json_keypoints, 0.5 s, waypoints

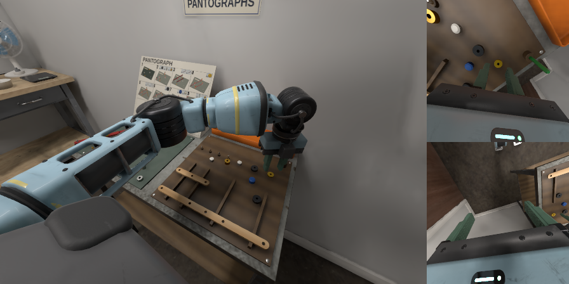R 384 -198 228, 0 0 -100, 0 100 0, 110. L 594 82 43, -1 0 -100, 62 -79 0, 35. Base. Head 34 39. Camera 210 48 415, 64 44 -63, 56 -83 0
{"right": {"points": [384.0, -197.7, 348.1, 384.0, -262.7, 228.1, 384.1, -132.7, 228.1]}, "left": {"points": [594.5, 82.1, 163.0, 610.7, 59.9, 43.0, 576.6, 103.4, 43.1]}, "base": [0.0, 0.0, 0.000], "head": [0.600, 0.681]}

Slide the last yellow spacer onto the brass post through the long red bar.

{"left": {"points": [595.4, 82.0, 133.5, 611.6, 59.7, 13.4, 577.5, 103.3, 13.5]}, "base": [0.1, -0.2, 0.000]}
